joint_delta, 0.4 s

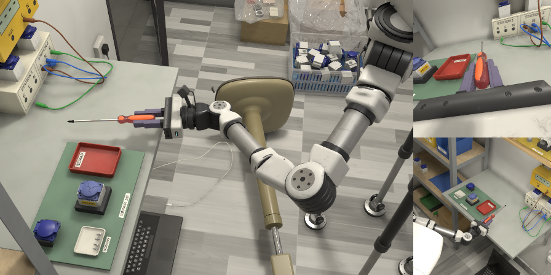R joints -43 72 115 114 30 -62 77, 816 -195 63, 95 -29 -7, -29 -96 0, 22. Torso joints 680. Base. Camera 883 662 1066, -18 -59 -79, -96 29 0

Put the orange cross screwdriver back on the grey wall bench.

R527439528426605499449478 B500500500
